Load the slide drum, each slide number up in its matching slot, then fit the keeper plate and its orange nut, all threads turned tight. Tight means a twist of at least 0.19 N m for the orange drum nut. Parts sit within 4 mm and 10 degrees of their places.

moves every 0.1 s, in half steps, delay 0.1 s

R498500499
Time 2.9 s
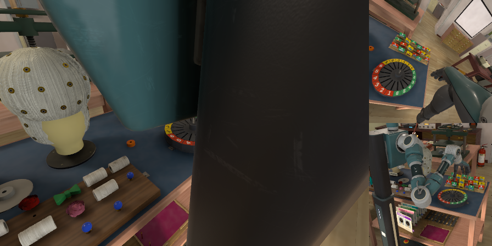C530 R550533396500600501448499585096t515488623i521606624m504606625r487607622l472604602e600529318

B499499501
B497498505
B495495509
B492492514
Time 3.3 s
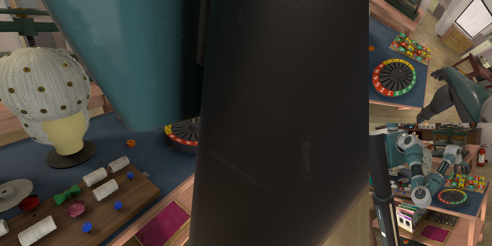C530 R549533396500600501447499585096t515488623i521606624m504606625r487607622l472604602e601529318

B489489519
B486486524
B484484528
B481482532
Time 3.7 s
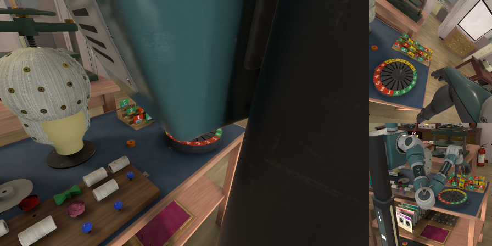C530 R550533397499600501441499581096t515488623i521606624m504606625r487607622l472604602e607529323

B479479537
B477476542
B475474546
B473472549
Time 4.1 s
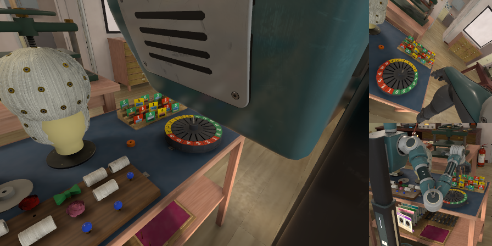C530 R550533399499600500432499573096t515488623i521606624m504606625r487607622l472604602e616529332

B471469553
B469467557
B466465560
B464463563
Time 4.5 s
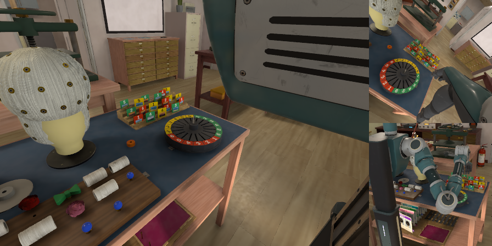C530 R551533402499600500421499561096t515488623i521606624m504606625r487607622l472604602e626529347

B463461567
B462459571
B461457573
B459455575
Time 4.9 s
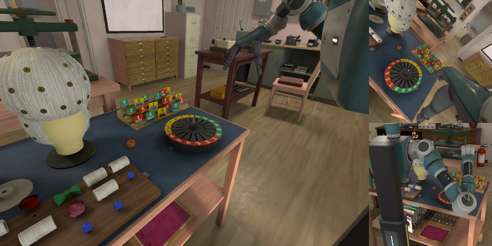C530 R550533405499600500410499543096t515488623i521606624m504606625r487607622l472604602e636529367

B458454577
B457453580
B456452582
B455451584
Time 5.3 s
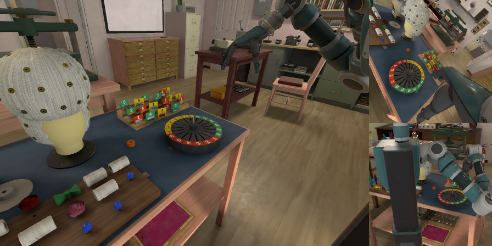C530 R550533408499600500402499520096t515488623i521606624m504606625r487607622l472604602e642529391

B454450585
B454449586
B454448587
B453447588
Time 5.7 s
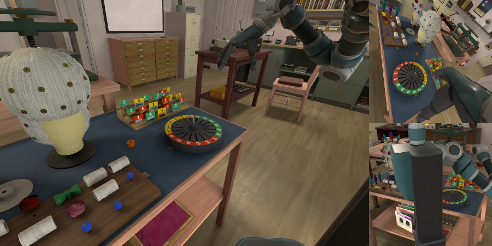C530 R548533411499600500400499495096t515488623i521606624m504606625r487607622l472604602e641529419

B453447588
B453447588
B453448588
B453448589
